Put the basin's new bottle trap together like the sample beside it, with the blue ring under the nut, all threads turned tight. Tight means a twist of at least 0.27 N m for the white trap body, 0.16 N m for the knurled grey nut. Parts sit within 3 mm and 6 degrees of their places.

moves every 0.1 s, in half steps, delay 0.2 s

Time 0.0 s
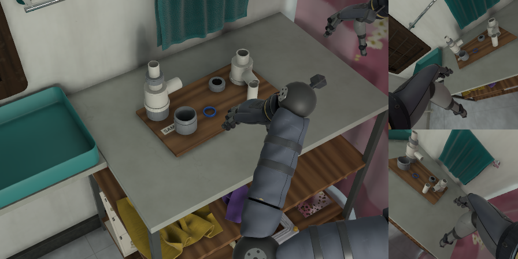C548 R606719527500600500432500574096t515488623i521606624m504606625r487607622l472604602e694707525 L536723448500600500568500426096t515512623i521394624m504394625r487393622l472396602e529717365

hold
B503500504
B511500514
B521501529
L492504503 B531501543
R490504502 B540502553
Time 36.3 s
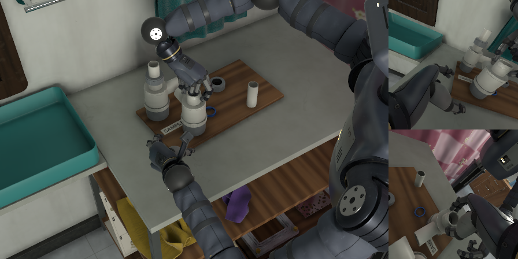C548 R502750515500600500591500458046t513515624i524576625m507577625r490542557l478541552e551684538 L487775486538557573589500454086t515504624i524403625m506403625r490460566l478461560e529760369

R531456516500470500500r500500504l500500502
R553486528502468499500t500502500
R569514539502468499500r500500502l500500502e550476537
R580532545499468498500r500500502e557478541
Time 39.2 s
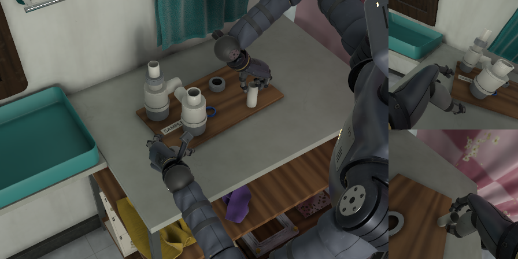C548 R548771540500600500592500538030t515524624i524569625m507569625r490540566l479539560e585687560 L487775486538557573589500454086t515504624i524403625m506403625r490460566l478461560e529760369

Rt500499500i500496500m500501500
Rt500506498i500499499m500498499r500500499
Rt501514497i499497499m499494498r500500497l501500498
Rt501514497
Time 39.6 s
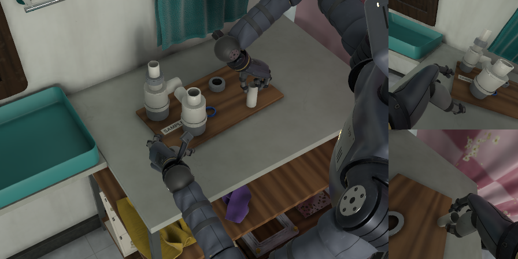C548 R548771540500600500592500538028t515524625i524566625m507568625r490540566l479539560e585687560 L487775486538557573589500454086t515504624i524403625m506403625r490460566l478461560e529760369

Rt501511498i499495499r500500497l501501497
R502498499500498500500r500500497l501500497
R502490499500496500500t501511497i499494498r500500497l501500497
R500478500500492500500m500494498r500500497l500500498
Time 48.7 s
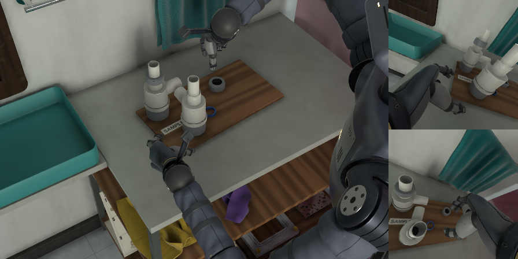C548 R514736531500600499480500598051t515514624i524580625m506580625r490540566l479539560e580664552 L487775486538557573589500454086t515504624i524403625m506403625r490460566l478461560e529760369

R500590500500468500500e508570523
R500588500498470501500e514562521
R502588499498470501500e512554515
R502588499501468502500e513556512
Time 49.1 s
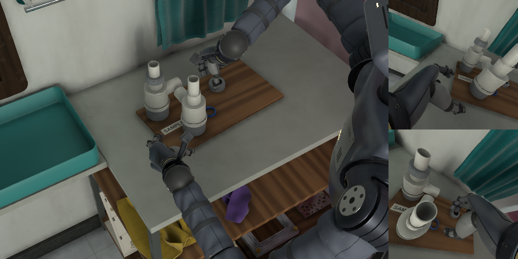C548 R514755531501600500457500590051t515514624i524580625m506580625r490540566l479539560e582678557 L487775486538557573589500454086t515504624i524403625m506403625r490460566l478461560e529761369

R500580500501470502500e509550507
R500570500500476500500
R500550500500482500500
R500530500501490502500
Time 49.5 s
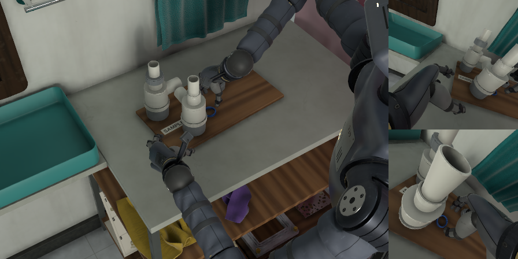C548 R514774531500600500438500578051t515514624i524580625m506580625r490540566l479539560e584690560 L487775486538557573589500454086t515504624i524403625m506403625r490460566l478461560e529761369

R502514499499496503500
hold
R500500500500500500500
hold
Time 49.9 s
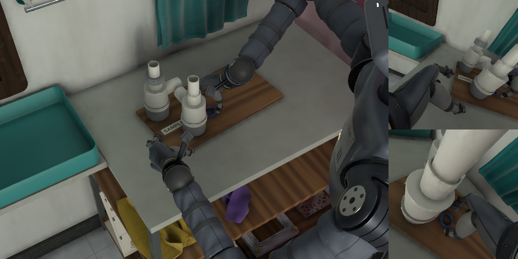C548 R514780531500600500432500574051t515514624i524580625m506580625r490540566l479539560e585693560 L487775486538557573589500454086t515504624i524403625m506403625r490460566l478461560e529760369

hold
hold
hold
R500504500
R500512500
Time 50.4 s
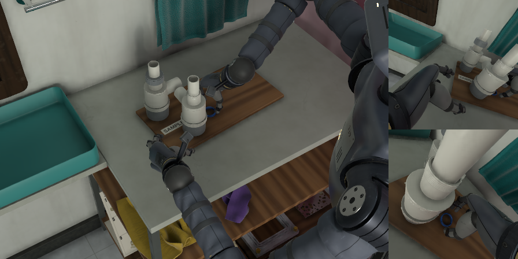C548 R514780531500600500432500574051t515514624i524580625m506580625r490540566l479539560e585693560 L487775486538557573589500454086t515504624i524403625m506403625r490460566l478461560e529760369

R500520500
R500526500
R498524501
R498516501
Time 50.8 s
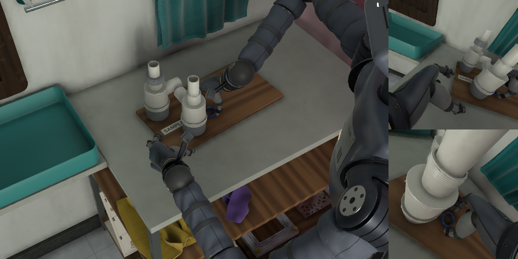C548 R514783531500600500432500574051t515514624i524580625m506580625r490540566l479539560e584694560 L487775486538557573589500454086t515504624i524403625m506403625r490460566l478461560e529760369

R500506500
Rt500501500
Rt500504500i500496500m500496500
Rt500505500i500495500m500495500
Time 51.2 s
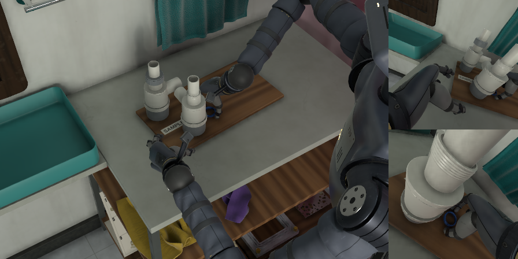C548 R514785531500600500432500574051t515514624i524580625m506579625r490540566l479539560e583696559 L487775486538557573589500454086t515504624i524403625m506403625r490460566l478461560e529760369

Ri500495500
Rt500505500i500495500m500495500
Rt500505500i500496500m500495500
Rt500505500i500496500m500495500
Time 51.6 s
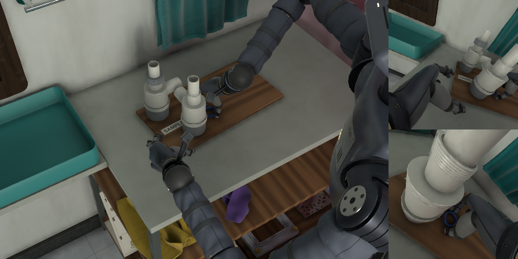C548 R514785531500600500432500573045t515515625i524574625m506575625r490540566l479539560e583696559 L487775486538557573589500454086t515504624i524403625m506403625r490460566l478461560e529760369

Rt500506500i500496500m500495500
Ri500496500m500495500
Rt500507499i500496500m500495500
Rt500503499i500496500m500495500
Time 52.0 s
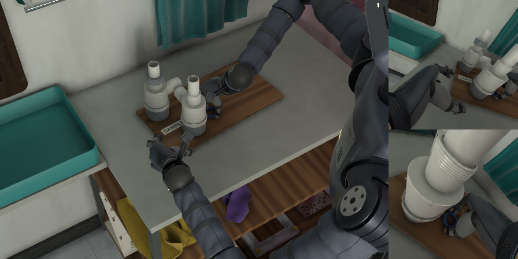C548 R514785531500600500432500573039t515516625i524570625m506571625r490540566l479539560e583696559 L487775486538557573589500454086t515504624i524403625m506403625r490460566l478461560e529760369

Rt500504499i500499500m500499499
Rt500506499m500499499r500501499l500500499
Rr500501498l500500498
R502500499r500500497l500500497
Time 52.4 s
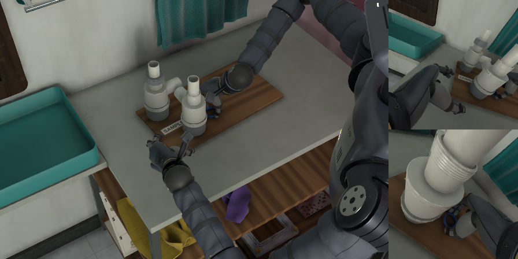C548 R514785531500600500432500574036t515516624i524567625m506568625r490540566l479539560e583696559 L487775486538557573589500454086t515504624i524403625m506403625r490460566l478461560e529760369

R500498500r500500497
R501496502
hold
hold
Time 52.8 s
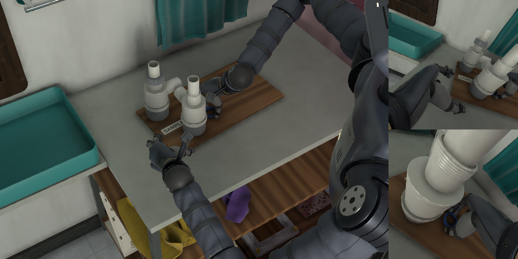C548 R514785531500600500432500574036t515518624i524568626m506569625r490540562l478539557e583696559 L487775486538557573589500454086t515504624i524403625m506403625r490460566l478461560e529760369

hold
R499490498500498500500
R499474498500494500500e517496507
R500452500500490500500e534494511
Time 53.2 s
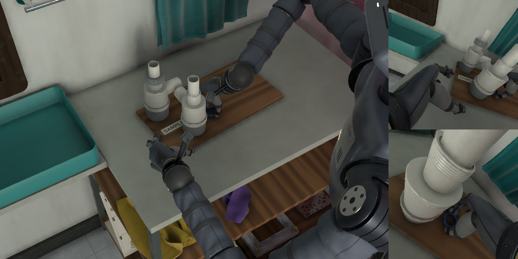C548 R514785531500600500432500573036t515518624i524568626m506569625r490540562l478539556e583696560 L487775486538557573589500454086t515504624i524403625m506403625r490460566l478461560e529760369

R501434502500488500500
R500418500500484500500
R500406500500480500500
R500402500500480500500t501505500i499498499l501500499
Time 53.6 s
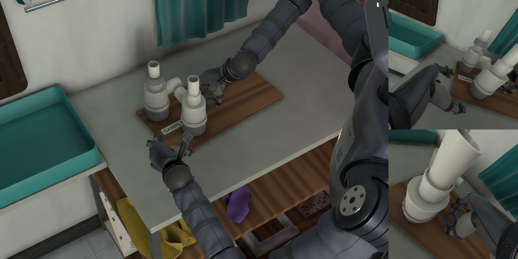C548 R514775531500600500428500569036t515518624i524568626m506569625r490540562l478539556e589693561 L487775486538557573589500454086t515504624i524403625m506403625r490460566l478461560e529760369

R502402499500480500500
R499404498499480498500
R497406497499480498500
R491414488500482500500e509472497
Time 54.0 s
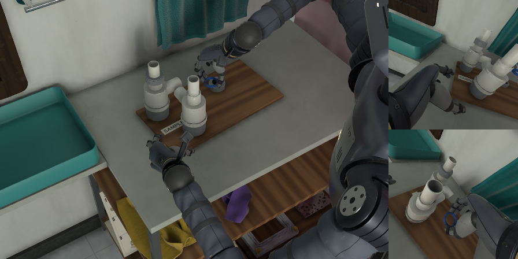C548 R514751531500600500417500556036t515518625i523568625m506569625r490540562l479539556e599688563 L487775486538557573589500454086t515504624i524403625m506403625r490460566l478461560e529760369

R482426475500482500500
R467444457500480500500
R458462443500480500500
R457480441500484500500
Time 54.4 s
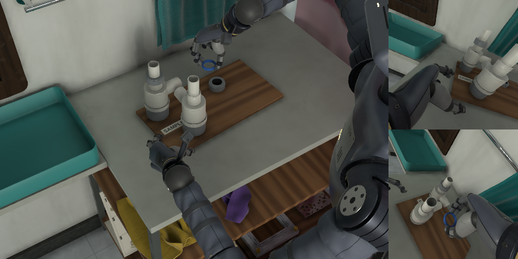C548 R511734527500600500410500543036t516518625i523568625m506569625r490540562l479539556e602682563 L487775486538557573589500454086t515504624i524403625m506403625r490460566l478461560e529760369

R463494450500486500500
R475502466500490500500t499504500
R489506483500494500500
hold
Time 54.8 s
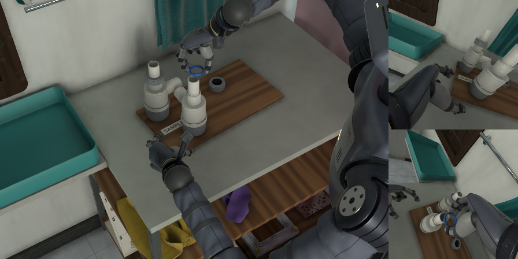C548 R502730515500600500405500531036t516518625i523568625m506569625r490540562l479539556e590677559 L487775486538557573589500454086t515504624i524403625m506403625r490460566l478461560e529760369

R499502498
hold
R500500500
hold
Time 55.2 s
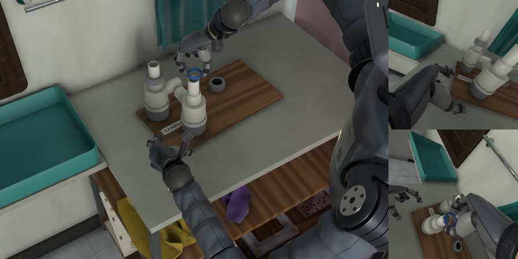C548 R501731514500600500405500530036t515517625i523568625m506569625r490540562l479539556e587677559 L487775486538557573589500454086t515504624i524403625m506403625r490460566l478461560e529760369

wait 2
R500502500
R497504499
R496508499
R496512499
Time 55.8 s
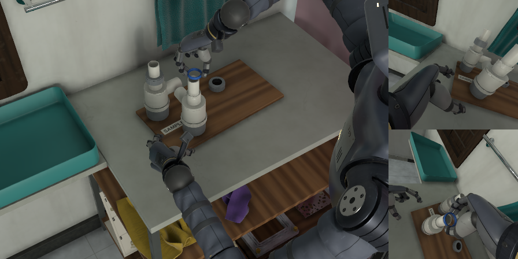C548 R501731514500600500405500530036t515517625i523568625m506569625r490540562l479539556e587677559 L487775486538557573589500454086t515504624i524403625m506403625r490460566l478461560e529760369

R497518499e498500501
R500524500e498502501
R500532500e499508503
R500540500
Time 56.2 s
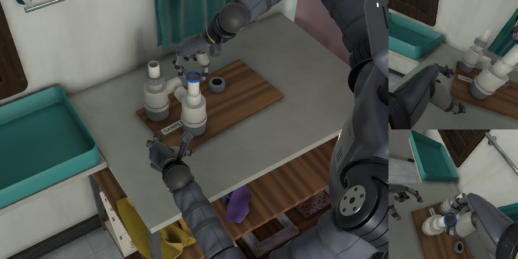C548 R501734514500600500405500530036t515517625i523568625m506569625r490540562l479539556e586677559 L487775486538557573589500454086t515504624i524403625m506403625r490460566l478461560e529760369

R499542498
R499538498
R502530499
R502520499t500504499
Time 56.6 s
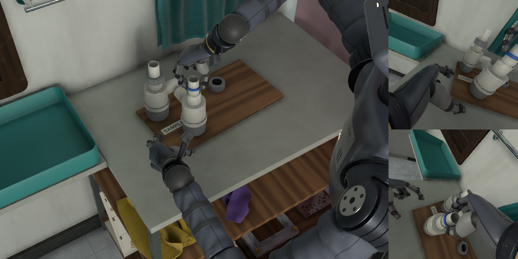C548 R500742514500600500405500530036t515517625i523568625m506569625r490540562l479539556e585680559 L487775486538557573589500454086t515504624i524403625m506403625r490460566l478461560e529761369

R500510500t500501500i500499500m500499500
Rt500499500i500501500m500501500
Rt500498500i500502500m500502500
Rt500497500i500504500m500504500
